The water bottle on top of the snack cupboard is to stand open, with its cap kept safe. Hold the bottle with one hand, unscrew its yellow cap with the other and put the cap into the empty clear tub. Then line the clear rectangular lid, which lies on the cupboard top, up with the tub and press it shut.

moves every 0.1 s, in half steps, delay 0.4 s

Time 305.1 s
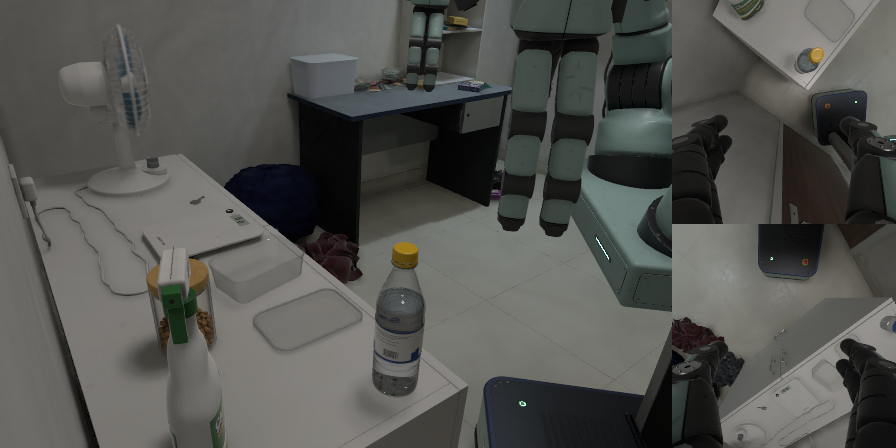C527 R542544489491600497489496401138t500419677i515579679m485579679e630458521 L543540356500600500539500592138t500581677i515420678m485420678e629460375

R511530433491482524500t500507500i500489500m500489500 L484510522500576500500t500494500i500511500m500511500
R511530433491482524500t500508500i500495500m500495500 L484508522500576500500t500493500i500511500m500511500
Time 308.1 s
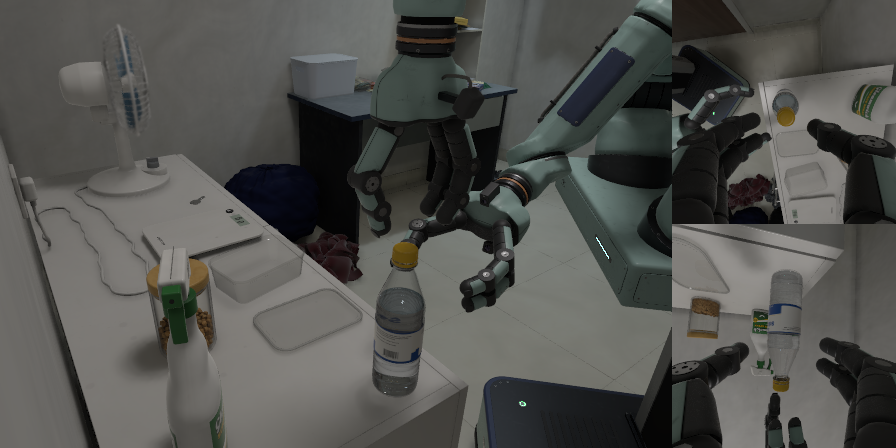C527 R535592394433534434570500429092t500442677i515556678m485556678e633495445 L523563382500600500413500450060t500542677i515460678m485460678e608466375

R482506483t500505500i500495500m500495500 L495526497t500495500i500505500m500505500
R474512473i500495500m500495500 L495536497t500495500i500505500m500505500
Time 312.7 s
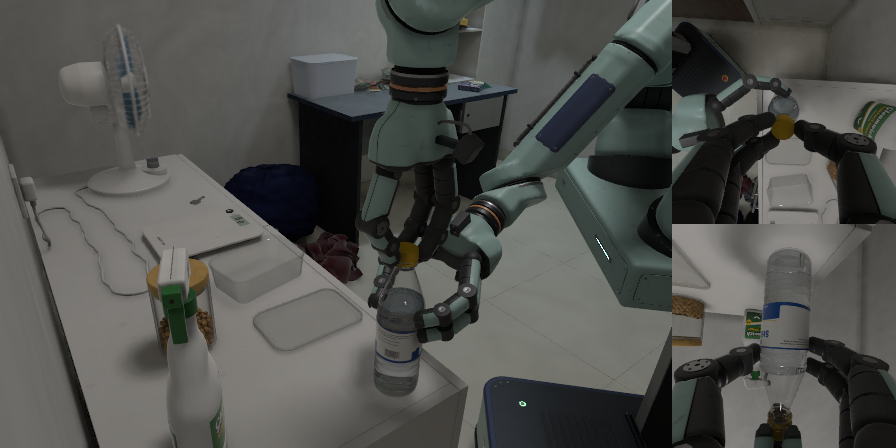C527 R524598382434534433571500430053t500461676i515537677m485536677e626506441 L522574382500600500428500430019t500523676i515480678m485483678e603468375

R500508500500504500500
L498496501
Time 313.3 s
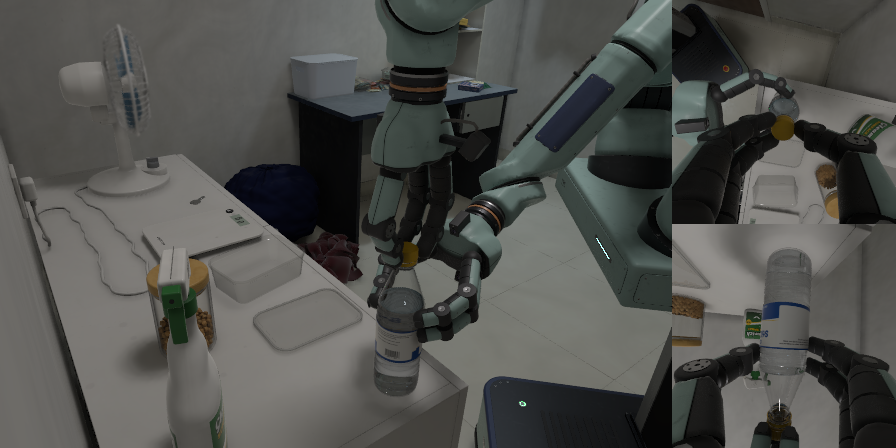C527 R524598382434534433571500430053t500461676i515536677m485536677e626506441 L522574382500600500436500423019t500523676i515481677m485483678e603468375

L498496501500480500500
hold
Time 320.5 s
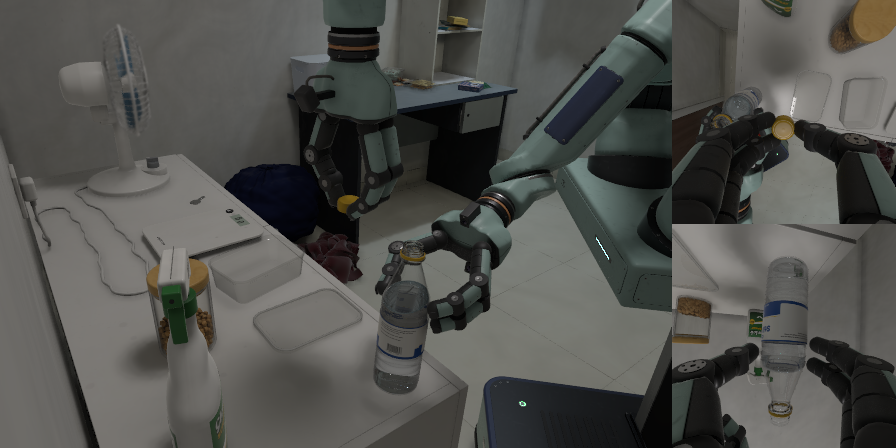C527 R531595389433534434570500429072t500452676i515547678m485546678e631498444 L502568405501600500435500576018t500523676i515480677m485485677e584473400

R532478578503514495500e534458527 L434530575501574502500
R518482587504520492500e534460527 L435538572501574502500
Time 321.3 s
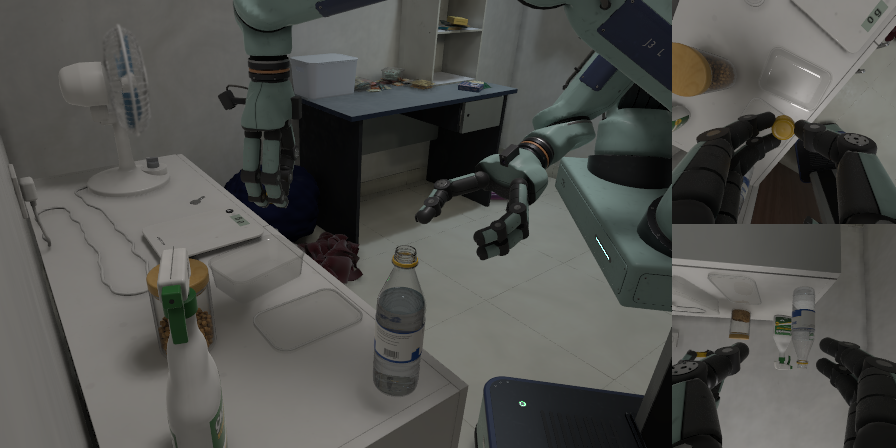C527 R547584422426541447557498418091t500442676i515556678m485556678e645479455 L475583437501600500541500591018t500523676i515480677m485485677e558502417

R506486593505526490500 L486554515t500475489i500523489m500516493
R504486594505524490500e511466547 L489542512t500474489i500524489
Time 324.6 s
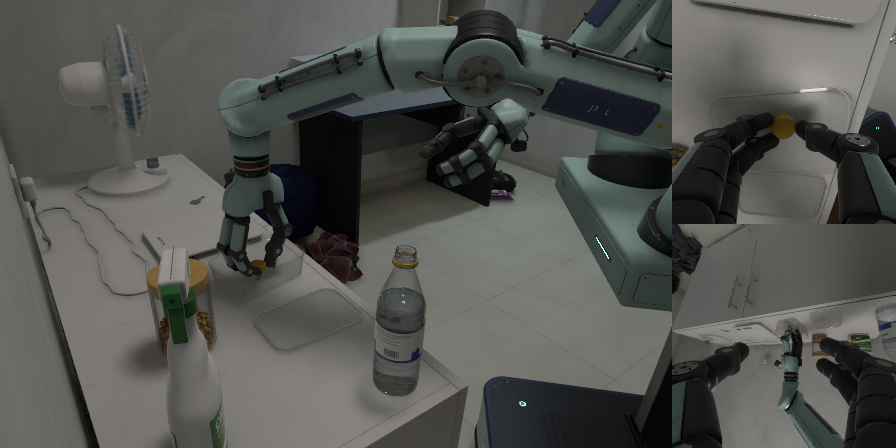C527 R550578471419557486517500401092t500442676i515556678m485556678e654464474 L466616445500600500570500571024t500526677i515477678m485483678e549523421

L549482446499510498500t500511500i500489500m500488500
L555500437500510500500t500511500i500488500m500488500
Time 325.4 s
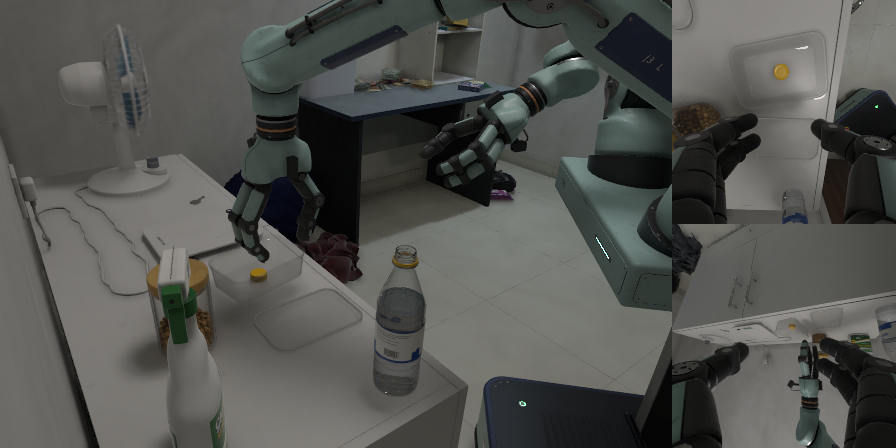C527 R550578471419557486517500401092t500442676i515556678m485556678e654464474 L482600427500600500578500562075t500550676i515453678m485453678e562495403

L509554489500502500500
L504530494
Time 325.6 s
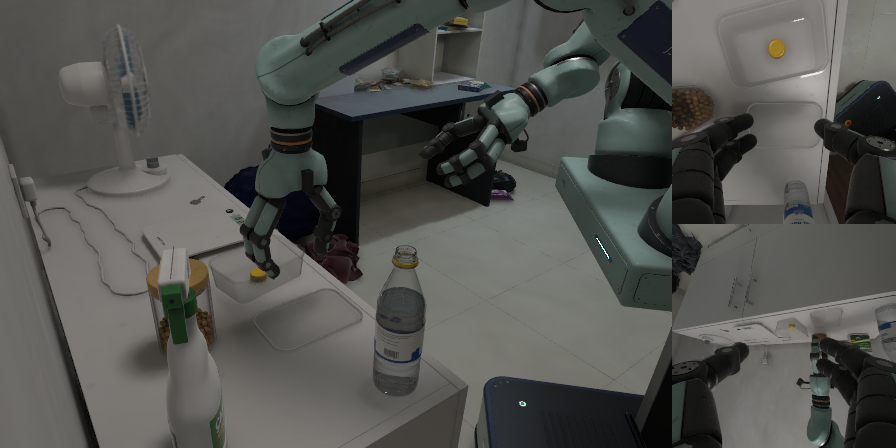C527 R550578471419557486517500401092t500442676i515556678m485556678e654464474 L488604420500600500580500559079t500552676i515450678m485451678e564494398

hold
hold
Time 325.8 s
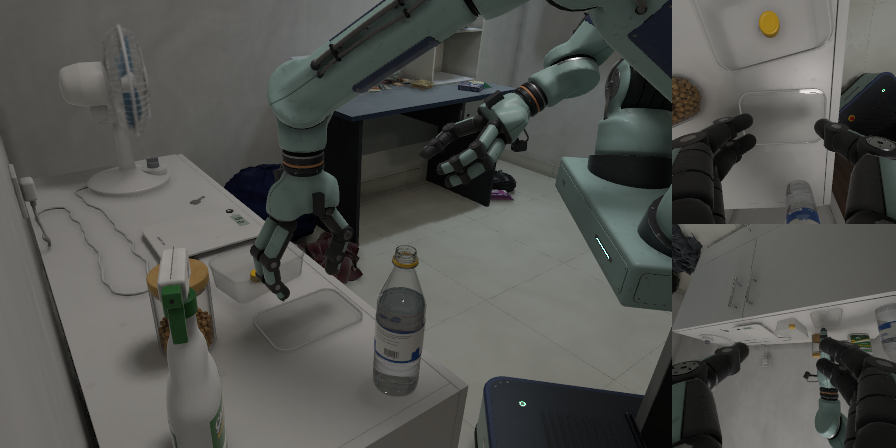C527 R550578471419557486517500401092t500442676i515556678m485556678e654464475 L490612418501600500582500557079t500552676i515450678m485450678e562496396

L500500500
hold
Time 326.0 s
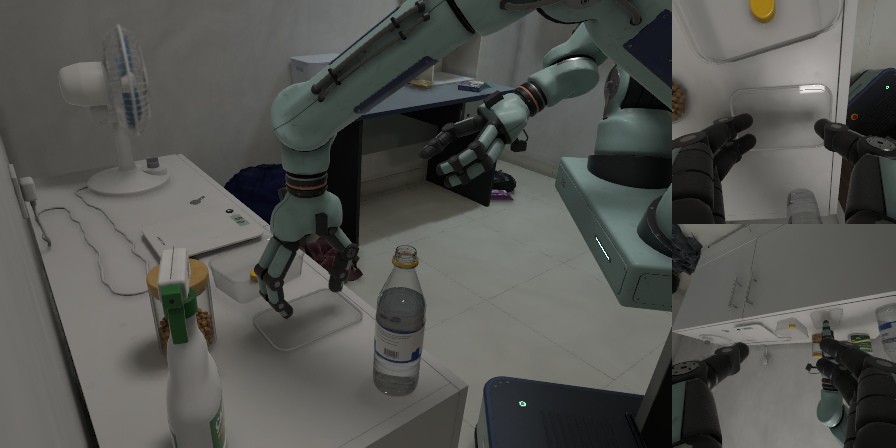C527 R550578471419557486517500401092t500442676i515556678m485556678e654464475 L491617416500600500583500556079t500552676i515450678m485450678e561498395

Lt500516500i500486500m500485500
Lt500503503i500487501m500487501
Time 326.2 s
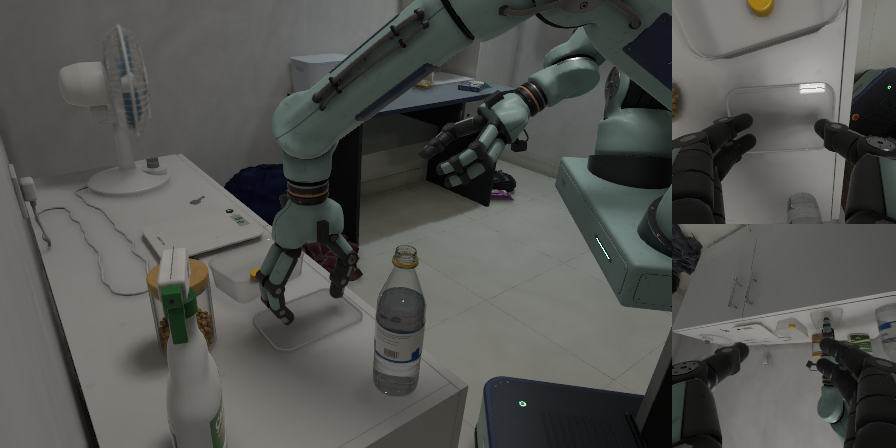C527 R550578471419557486517500401092t500442676i515556678m485556678e654464475 L491618416500600500583500556079t500552676i515450678m485450678e561498395

Lt500507502i500486500m500486500
Lt500505502i500489500m500490500
Lt500509501i500491500m500491500
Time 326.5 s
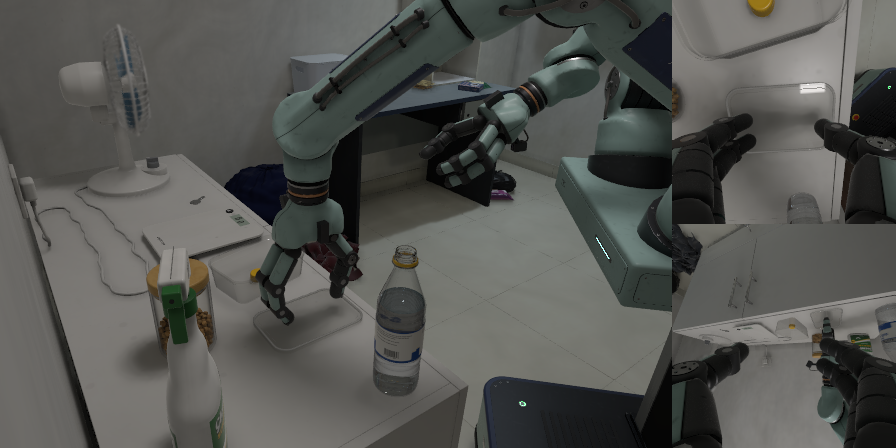C527 R550578471419557486517500401092t500442676i515556678m485556678e654464474 L491618416500600500583500556080t500552676i515450678m485450678e561498395

Lt500509501i500492501m500492501
Lt500509500i500493500m500493500
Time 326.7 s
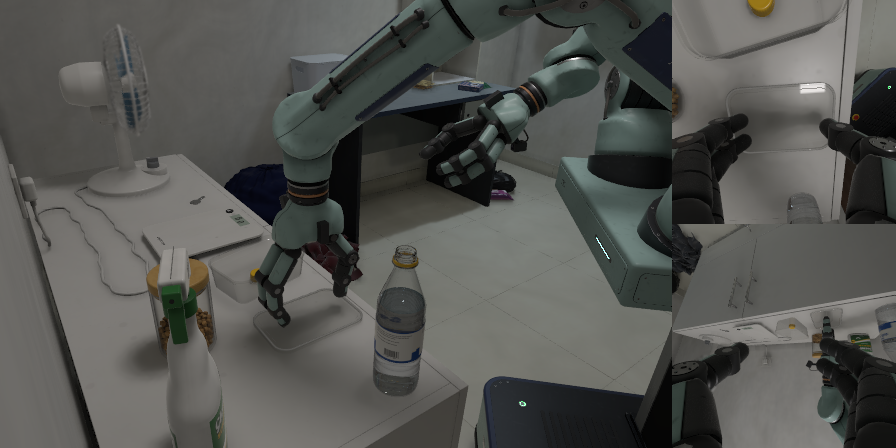C527 R550578471419557486517500401092t500442676i515556678m485556678e654464474 L491618416500600500583500556098t500560678i515439679m485439678e561498395

Lt500509500i500493500m500493500
Lt500509500i500493500m500493500
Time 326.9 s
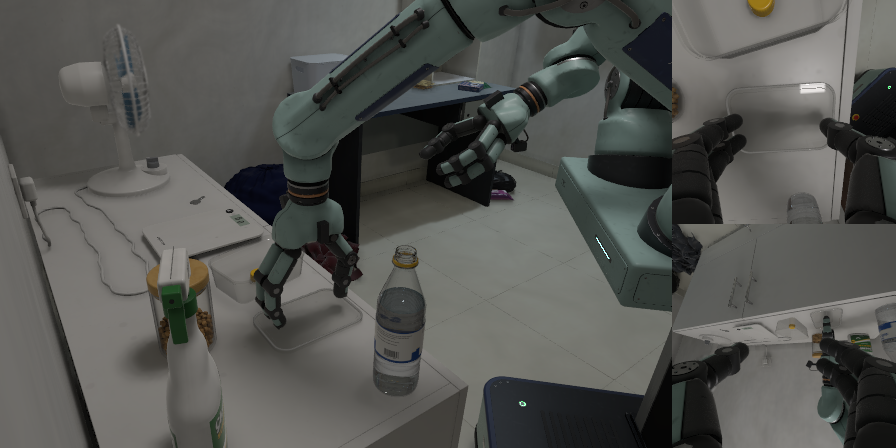C527 R550578471419557486517500401092t500442676i515556678m485556678e654464474 L491618416500600500583500556107t500563679i515433678m485433678e561498395

Lt500508499i500493500m500494500
Lt500508499i500493500m500494500
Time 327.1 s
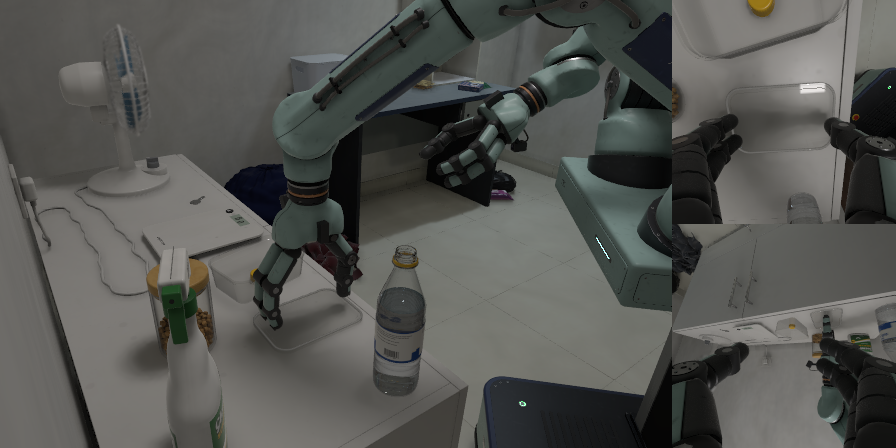C527 R550578471419557486517500401092t500442676i515556678m485556678e654464474 L491618416500600500583500556118t500568679i515428679m485428679e561498395

Lt500508498i500493499m500493499
Lt500508498i500493498m500493499
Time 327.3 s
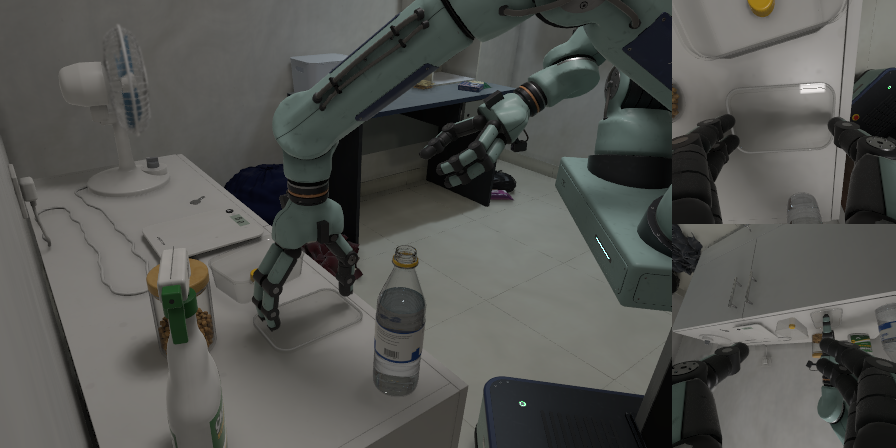C527 R550578471419557486517500401092t500442676i515556678m485556678e654464474 L491618416500600500583500556128t500574679i515424679m485424679e561498395

Lt500507498i500492498m500493499
L498504501t500507498m500494499
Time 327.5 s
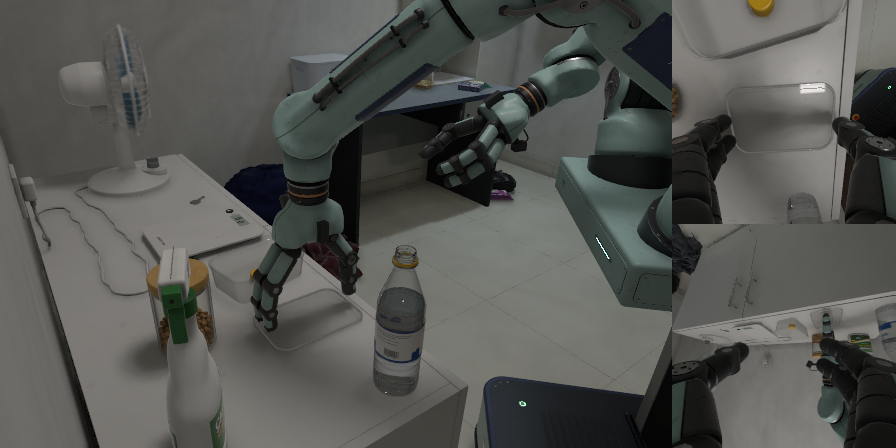C527 R550578471419557486517500401092t500442676i515556678m485556678e654464474 L491618416500600500583500556137t500579679i515419679m485420679e561498395

L496508499t500507498i500494499m500494499
L496512499499500503500t500508497i500495499m500493498
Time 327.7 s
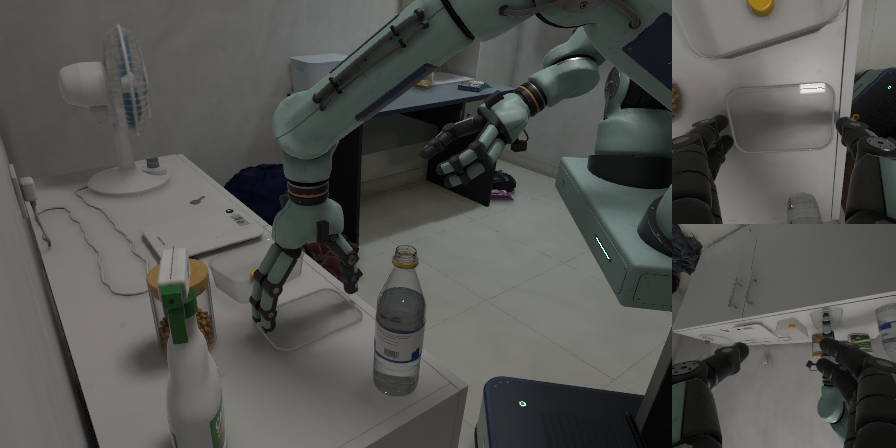C527 R550578471419557486517500401092t500442676i515556678m485556678e654464474 L491618416500600500583500556146t500584678i515414678m485416678e561498395

L497512499t500508497i500496499
L500510500t500508496
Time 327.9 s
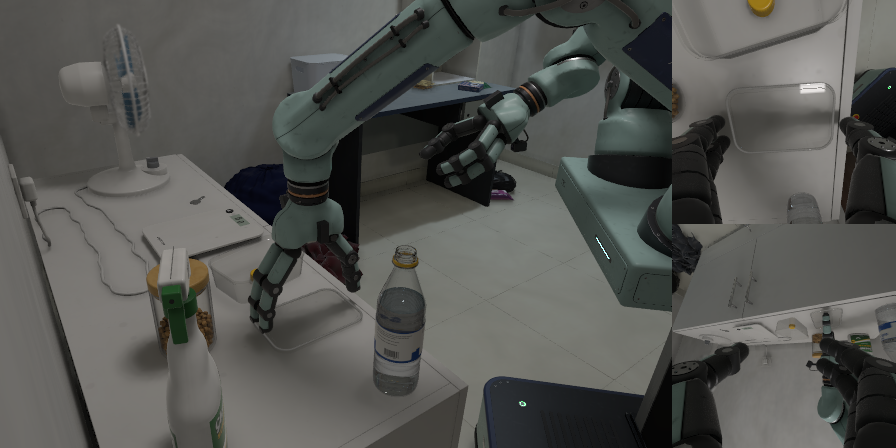C527 R550578471419557486517500401092t500442676i515556678m485556678e654464474 L491618416500600500583500556152t500588677i515410677m485411677e561498395

L498510501
L498512501
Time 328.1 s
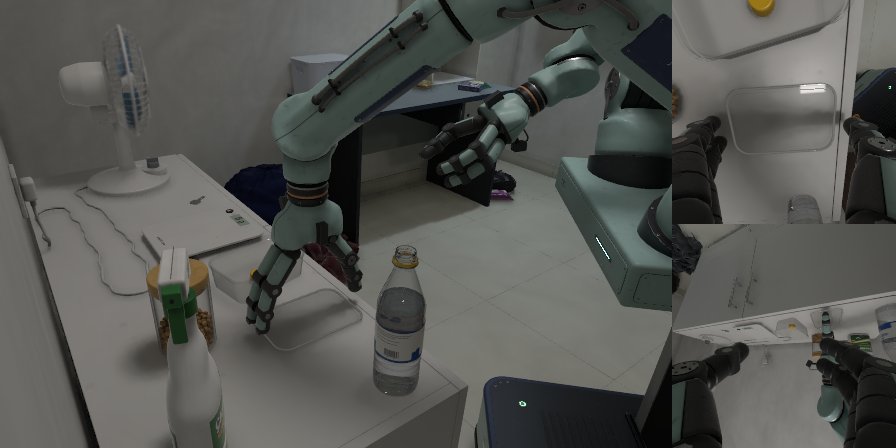C527 R550578471419557486517500401092t500442676i515556678m485556678e654464474 L490619416500600500583500556152t500594675i515405676m485406676e561499396

L500512500t500501500
L500510500
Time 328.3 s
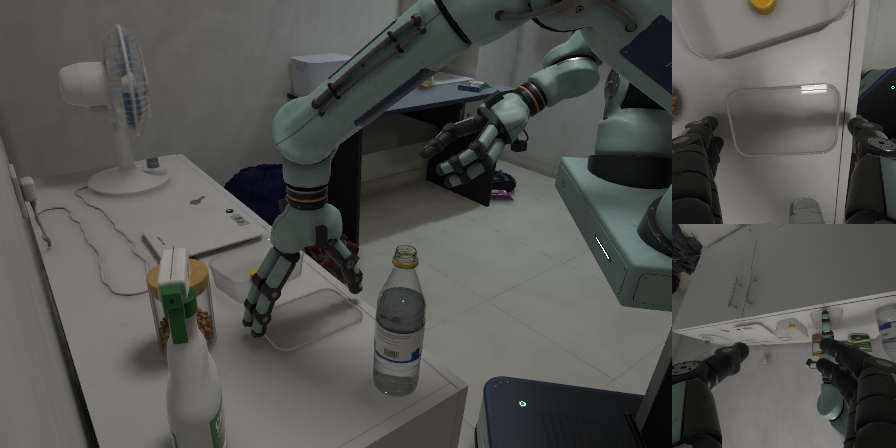C527 R550578471419557486517500401092t500442676i515556678m485556678e654464474 L490620416499600500583501556152t500598673i515403676m485404676e560499396

L500510500
L500510500
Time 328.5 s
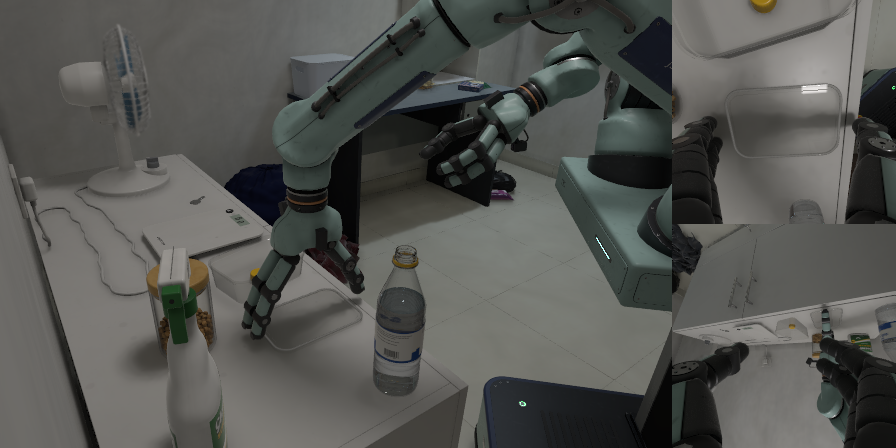C527 R550578471419557486517500401092t500442676i515556678m485556678e654464474 L490621416499600500583501556152t500601671i515403675m485403676e560500396

L501510502
L501512502
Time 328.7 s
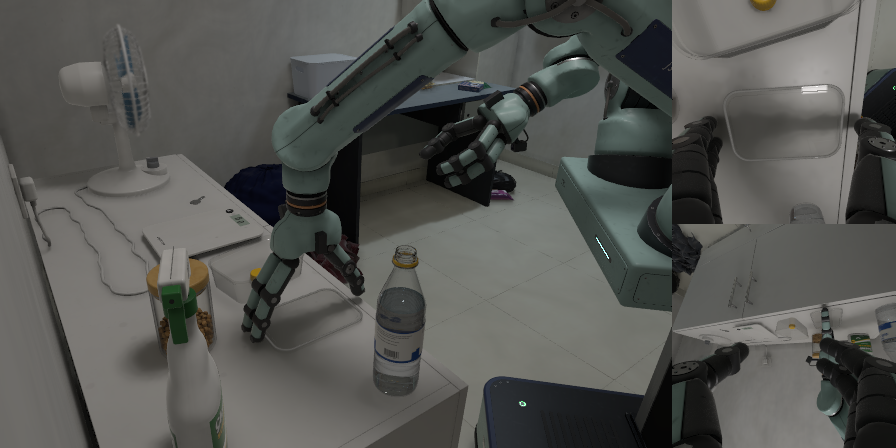C527 R550578471419557486517500401092t500442676i515556678m485556678e654464474 L490623416499600500583501556152t500602671i515403675m485403676e559501396

L500512500
L500500500
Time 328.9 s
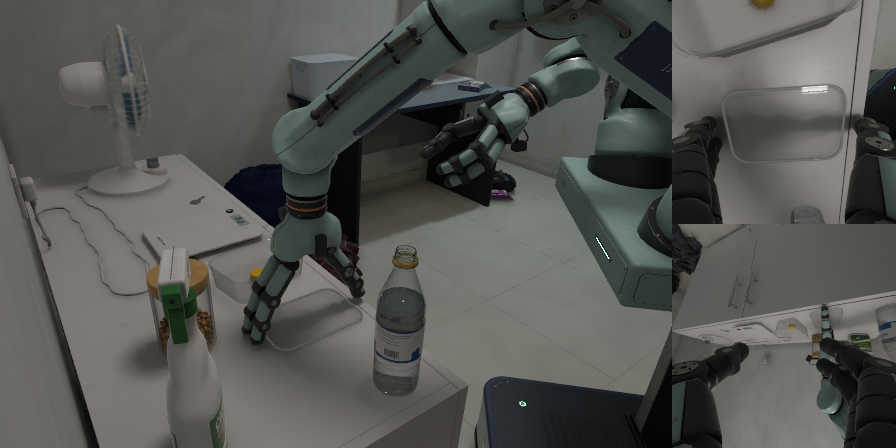C527 R550578471419557486517500401092t500442676i515556678m485556678e654464474 L490624416499600500583501556152t500602672i515403675m485403676e559501396

L500498500i500501500
hold
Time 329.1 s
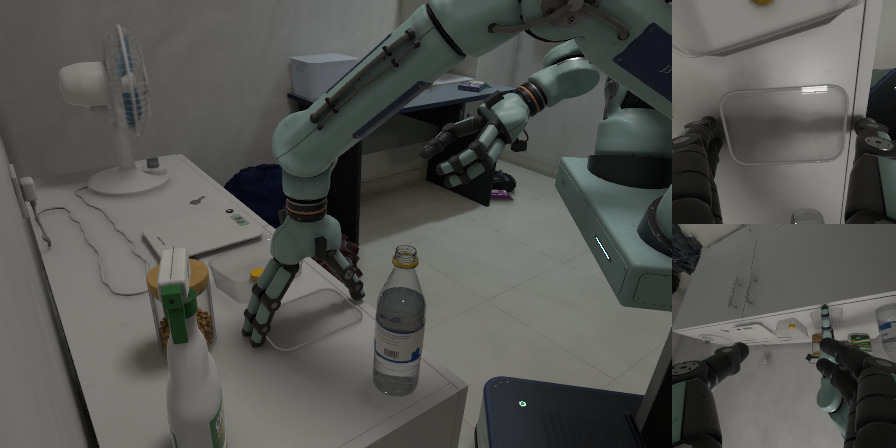C527 R550578471419557486517500401092t500442676i515556678m485556678e654464474 L490625416499600500583501556152t500602672i515403675m485403675e559502396

hold
hold
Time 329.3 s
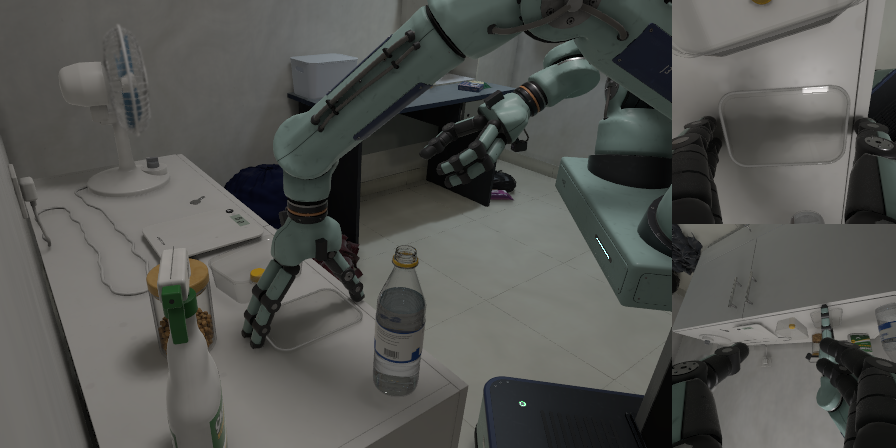C527 R550578471419557486517500401092t500442676i515556678m485556678e654464474 L490625416498600499583502556152t500602672i515403675m485403675e559502396

hold
Lt500489505i500508503m500508503
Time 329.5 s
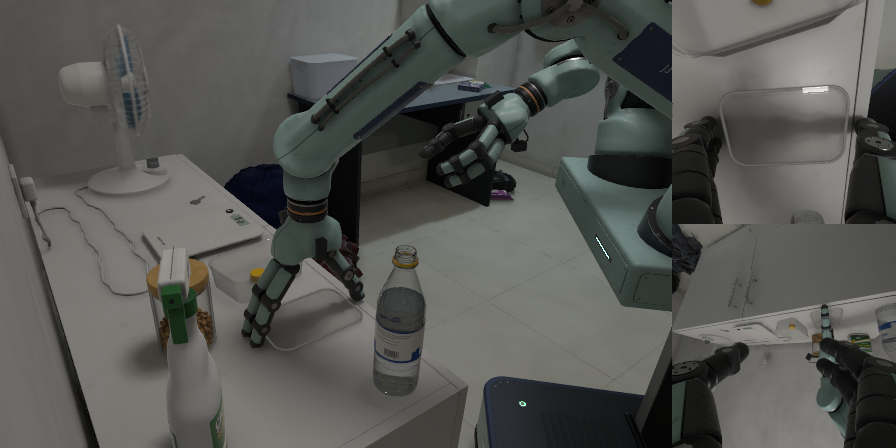C527 R550578471419557486517500401092t500442676i515556678m485556678e654464474 L490625416499600499583501556152t500602672i515403675m485403675e559502396

Lt500485505i500511503m500512503
Li500511503
Lt500495503i500509502
L499504498t500496503i500503501m500503501
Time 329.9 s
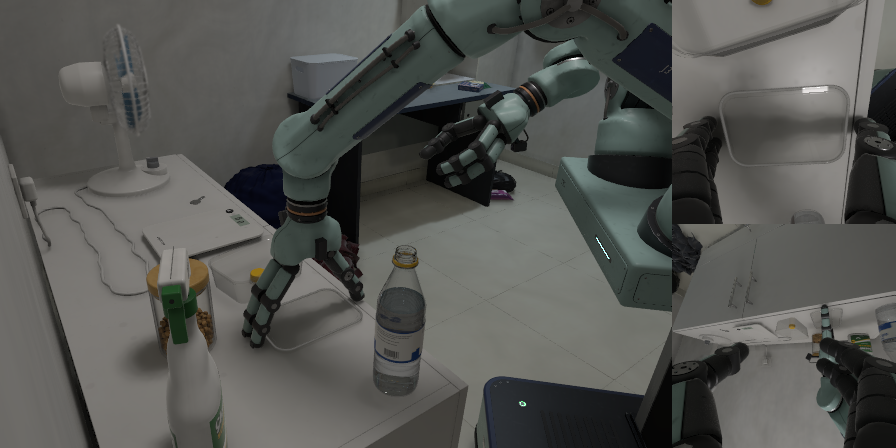C527 R550578471419557486517500401092t500442676i515556678m485556678e654464474 L490625416499600499583501556152t500602672i515403675m485403675e559502396

Lt500492504i500505502m500505502
Li500504502m500504502
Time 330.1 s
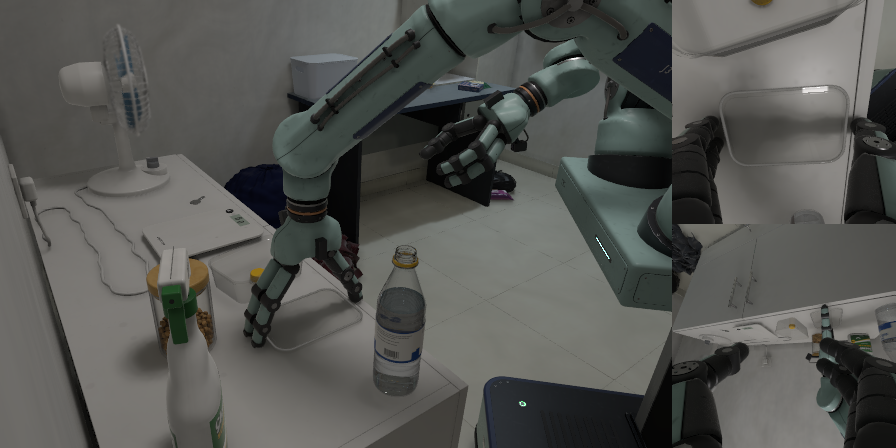C527 R550578471419557486517500401092t500442676i515556678m485556678e654464474 L490625416499600499583501556152t500595674i515410677m485409677e559502396

hold
Li500505502m500505502
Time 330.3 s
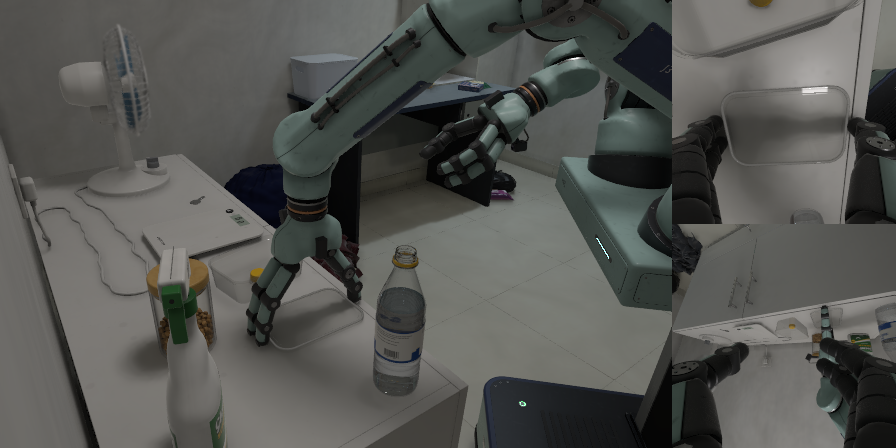C527 R550578471419557486517500401092t500442676i515556678m485556678e654464474 L490624416499600500583501556152t500596675i515412677m485411677e559502396

hold
hold
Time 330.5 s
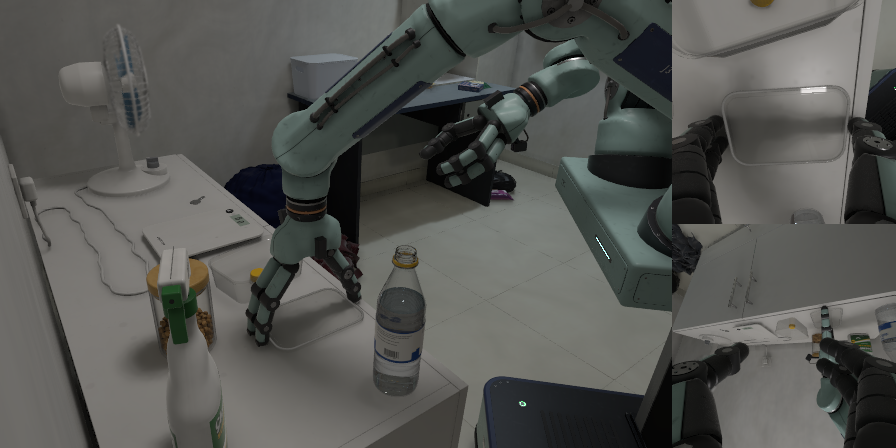C527 R550578471419557486517500401092t500442676i515556678m485556678e654464474 L490624416499600500583501556152t500594675i515411677m485411677e559502396

L500486500
L500464500
L497432503498498501500
L492414509498494501500
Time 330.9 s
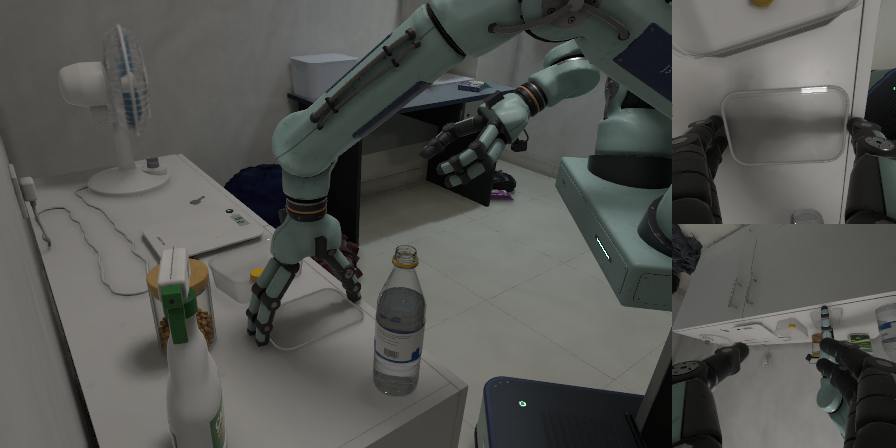C527 R550578471419557486517500401092t500442676i515556678m485556678e654464474 L490624416499600500583501556152t500594675i515411677m485411677e559502396

L473426532500490500500
L452452558500488500500
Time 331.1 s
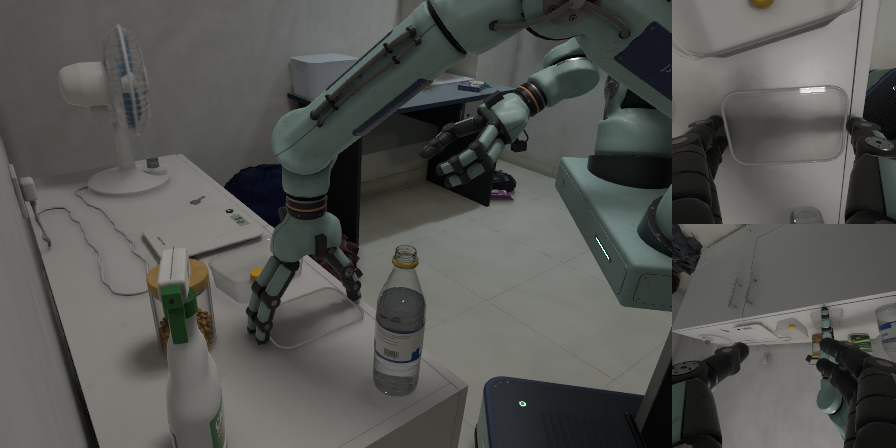C527 R550578471419557486517500401092t500442676i515556678m485556678e654464474 L490621416499600500583501556152t500594675i515411677m485411677e560500396

L440480573500488500500
L435498578500488500500
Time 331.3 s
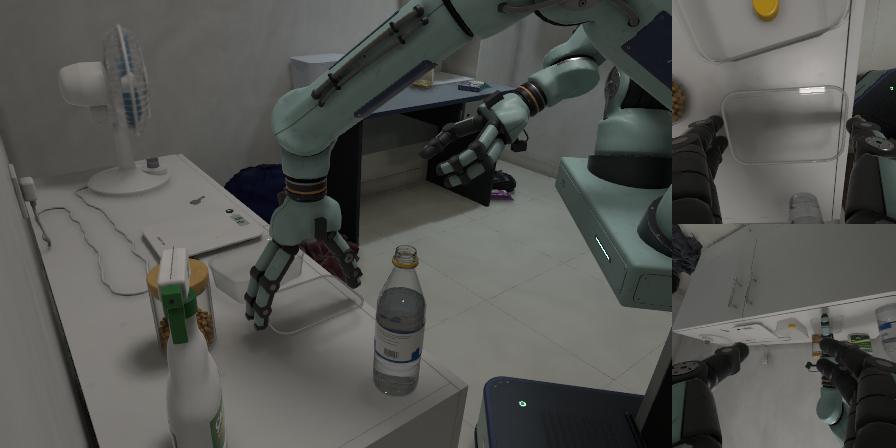C527 R550578471419557486517500401092t500442676i515556678m485556678e654464474 L489612417499600499581502558152t500594675i515411677m485411677e563495397

L439504575500486500500
L441506570500488500500
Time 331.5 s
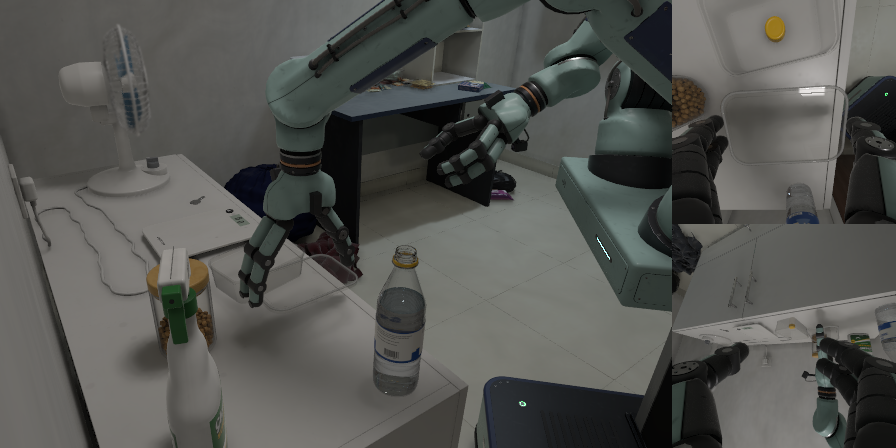C527 R550578471419557486517500401092t500442676i515556678m485556678e654464474 L485606423499600499579501562152t500594675i515411677m485411677e562496401

L452504558499490503500
L464504544499494503500
